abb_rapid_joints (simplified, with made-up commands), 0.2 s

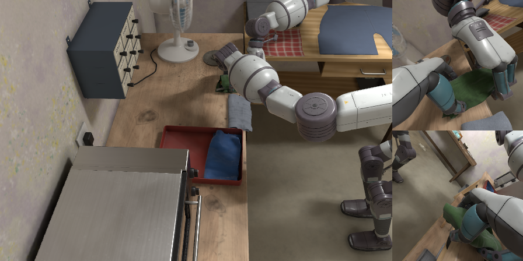R joints 84 57 -70 98 103 -59 -79, 689 -232 815, 24 4 -97, -22 98 -1, 54, tips 21 21 153, 30 94 155, 6 95 155. L joints 100 9 -84 66 94 -55 -33, 787 -217 843, -4 0 -100, -13 99 0, 58, tips 21 -16 153, 30 -95 155, 5 -94 155. Torso joints 436. Base. Camera 791 1004 1855, 9 -67 -74, -100 -9 -4
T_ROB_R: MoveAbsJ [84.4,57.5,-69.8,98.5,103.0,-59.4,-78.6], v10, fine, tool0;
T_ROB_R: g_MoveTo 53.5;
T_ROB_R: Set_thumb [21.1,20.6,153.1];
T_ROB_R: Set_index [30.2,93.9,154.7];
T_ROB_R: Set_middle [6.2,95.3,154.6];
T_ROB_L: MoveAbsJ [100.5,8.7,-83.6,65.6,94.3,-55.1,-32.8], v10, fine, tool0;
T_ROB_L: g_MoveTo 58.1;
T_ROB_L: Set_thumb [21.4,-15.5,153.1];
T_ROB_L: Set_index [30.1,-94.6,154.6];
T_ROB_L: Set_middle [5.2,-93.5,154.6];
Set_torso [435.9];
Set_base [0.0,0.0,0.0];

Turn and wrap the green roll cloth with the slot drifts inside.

T_ROB_R: MoveAbsJ [84.4,57.1,-69.6,97.6,103.9,-60.0,-79.6], v20, fine, tool0;
T_ROB_R: g_MoveTo 35.6;
T_ROB_R: Set_thumb [21.2,29.6,153.1];
T_ROB_R: Set_index [30.2,82.9,154.7];
T_ROB_R: Set_middle [6.2,83.3,154.7];
T_ROB_L: MoveAbsJ [100.4,8.7,-83.6,65.5,94.3,-55.1,-33.0], v10, fine, tool0;
T_ROB_L: g_MoveTo 43.1;
T_ROB_L: Set_thumb [22.1,-26.4,152.4];
T_ROB_L: Set_index [29.7,-88.1,153.9];
T_ROB_L: Set_middle [5.4,-89.8,153.9];
Set_base [0.2,-0.2,0.0];
